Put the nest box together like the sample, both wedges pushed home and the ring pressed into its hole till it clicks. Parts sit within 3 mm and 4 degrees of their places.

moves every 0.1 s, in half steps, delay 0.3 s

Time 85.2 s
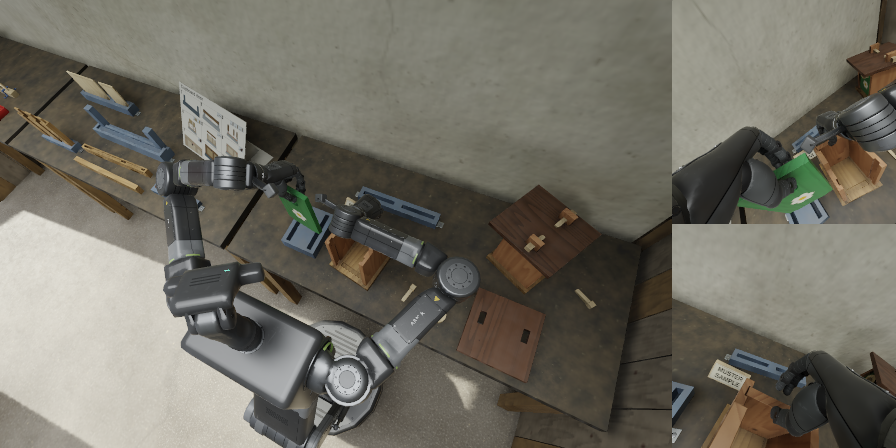C563 R490750379492599513564496577025t514525624i522565626m506565625r490542559l478541553e544709309 L449702370514598490440500420008t516467624i524444626m506444625r490457556l478458551e365694384

R591502431512476530500r500500502 L585516444501498503500
R579506423512476530500 L574522448
R562514408513476528500r500500502l500500502 L555522460502500501500
R546518398514476526500 L536518471502500501500
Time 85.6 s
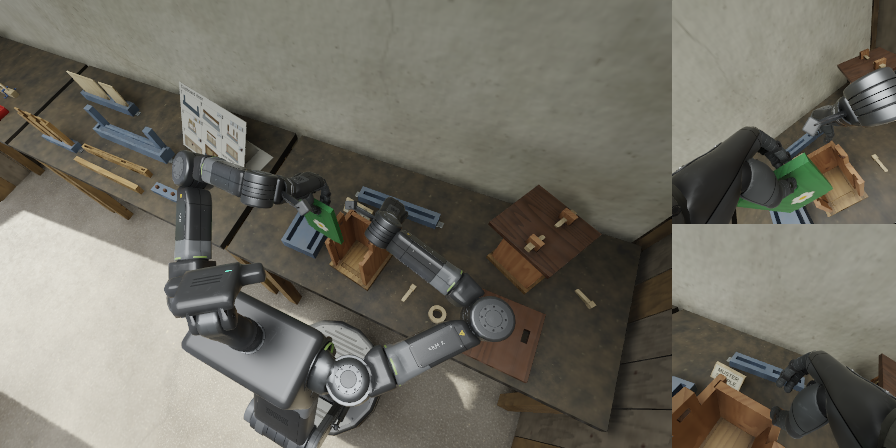C563 R505745370474595517553500585026t515526624i523567625m506567625r490541564l478540557e558712283 L467702359512599492441500419008t516467624i524444626m506444625r490457556l478458551e384684383

R525522390511478523500 L516510485
R511522395510482521500l501499501
R498520412507488515500r500499500
R496514437505492510500
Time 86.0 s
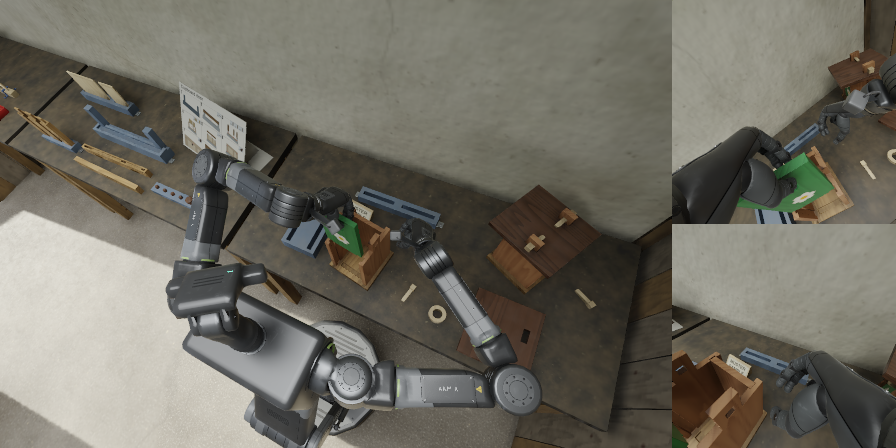C563 R518747353453586519539501592026t515526624i523567625m506567625r490541566l478540559e562716249 L479707351511599492442500419008t516467624i524444626m506444625r490457556l478458551e398682380

R495508466
hold
R498500499499498502500
hold
